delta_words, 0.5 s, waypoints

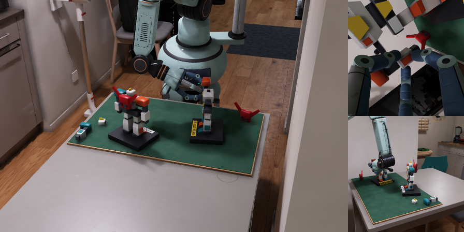R 104 704 1397, 90 39 -21, 1 46 89, 21, tips 0 -18 146, 16 9 146, -17 9 146. Base. Camera 1603, 0 50 86, 100 0 0

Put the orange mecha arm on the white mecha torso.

R right 2 down 1 near 6 ccw 1 tipleft 1 close 15t500506497i497498498m506493496 B500500500
